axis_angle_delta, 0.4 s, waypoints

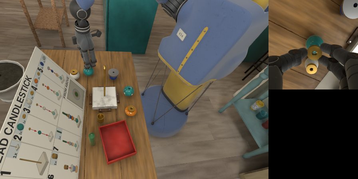R 668 -179 92, 0 0 -100, 0 100 0, 24, tips 0 -24 176, 15 24 178, -15 22 178. Camera 862 399 663, -44 -44 -79, -82 54 16

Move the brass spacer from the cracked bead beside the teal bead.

position: -0.1 0.2 -2.6; gripper: 1.0; thumb: 0.0 0.6 -0.2; index: 0.0 -0.7 -0.2; middle: 0.0 -0.5 -0.1
